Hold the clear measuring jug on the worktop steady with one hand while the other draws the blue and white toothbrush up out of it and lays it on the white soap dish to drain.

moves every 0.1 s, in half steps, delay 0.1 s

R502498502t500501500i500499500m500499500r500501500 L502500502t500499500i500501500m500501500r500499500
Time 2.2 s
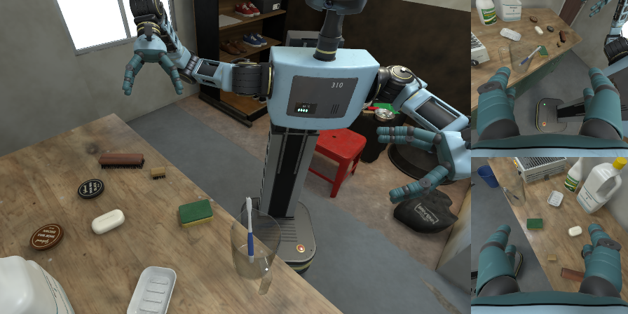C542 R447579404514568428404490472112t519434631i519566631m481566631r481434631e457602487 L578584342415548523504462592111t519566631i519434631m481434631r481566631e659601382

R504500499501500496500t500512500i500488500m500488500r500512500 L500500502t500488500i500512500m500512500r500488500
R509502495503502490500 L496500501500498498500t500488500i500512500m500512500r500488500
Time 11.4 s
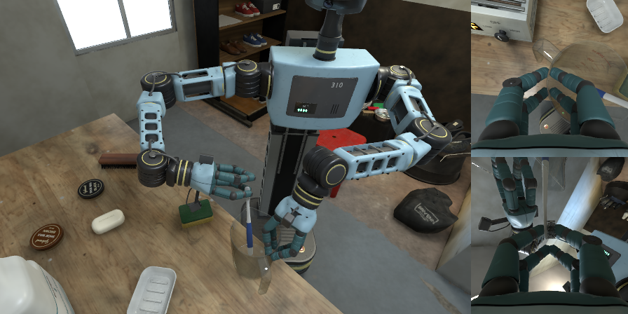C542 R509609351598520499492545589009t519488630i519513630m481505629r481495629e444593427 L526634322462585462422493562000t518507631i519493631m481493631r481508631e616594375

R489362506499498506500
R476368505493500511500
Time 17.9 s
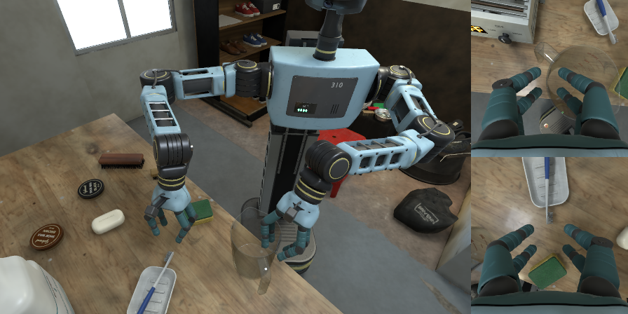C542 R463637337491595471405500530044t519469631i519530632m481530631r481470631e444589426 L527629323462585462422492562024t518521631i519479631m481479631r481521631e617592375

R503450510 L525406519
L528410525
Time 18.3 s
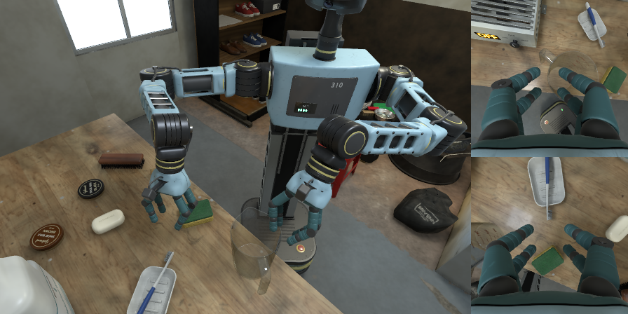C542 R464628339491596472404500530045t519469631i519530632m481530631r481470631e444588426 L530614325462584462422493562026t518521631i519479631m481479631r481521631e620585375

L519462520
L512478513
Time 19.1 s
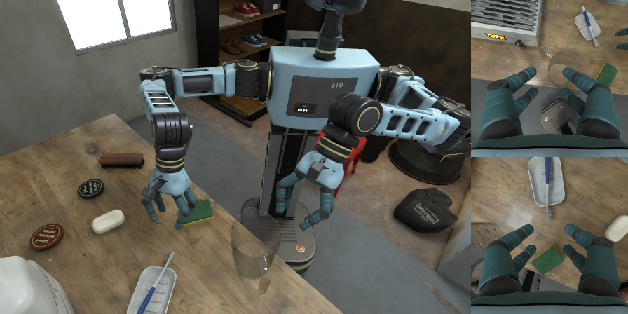C542 R464627339491596472404500530045t519469631i519530632m481530631r481470631e444588426 L533606328462585462422493562037t518527631i519473631m481473631r481527631e623581375

hold
hold
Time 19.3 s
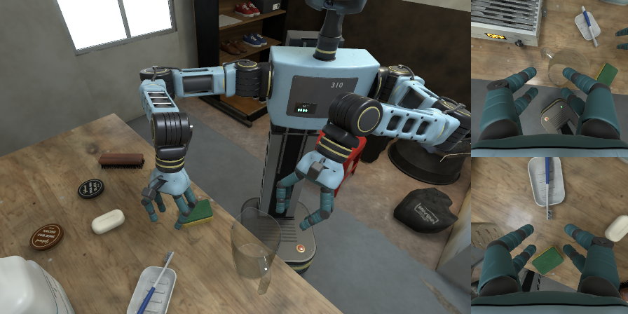C542 R464627339491596472404500530045t519469631i519530632m481530631r481470631e444588426 L533606328462585462422493562037t518527631i519473631m481473631r481527631e623581375

hold
hold
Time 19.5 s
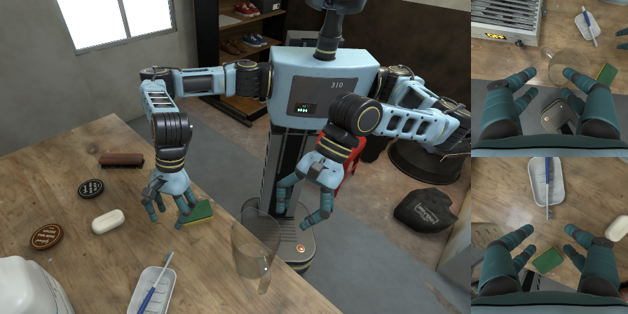C542 R464627339491596472404500530045t519469631i519530632m481530631r481470631e444588426 L533606328462585462422493562037t518527631i519473631m481473631r481527631e623581375

done
